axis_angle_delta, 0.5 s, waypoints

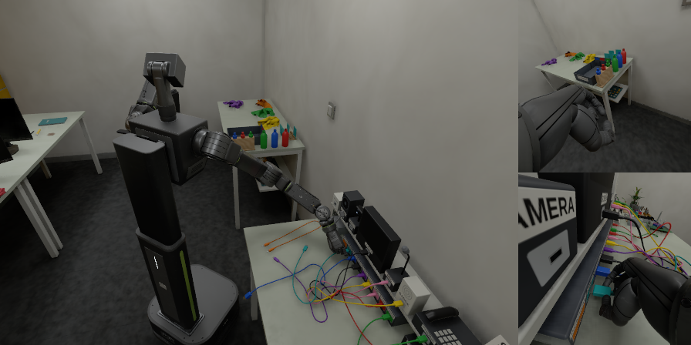R 267 -728 23, 26 -43 -87, -86 -52 0, 3, tips 7 29 89, 15 52 93, 5 38 53, -8 36 47, -18 35 43. L 420 305 262, 4 -50 -87, -100 -9 0, 4, tips 15 -27 91, 15 -51 92, 6 -36 62, -8 -34 56, -18 -33 50. Base. Camera -666 -812 980, 74 42 -53, 49 -87 1

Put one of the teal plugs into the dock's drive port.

right position: 0.4 -0.3 0.1; rotation: -0.78 -0.63 -0.07 0.9; gripper: 0.0; thumb: 1.1 2.6 -1.9; index: 0.6 -2.7 -2.4; middle: 0.0 0.0 0.0; ring: 0.0 0.0 0.0; little: 0.0 0.0 0.0
left position: 0.0 -0.1 0.0
base: 0.0 0.0 0.0
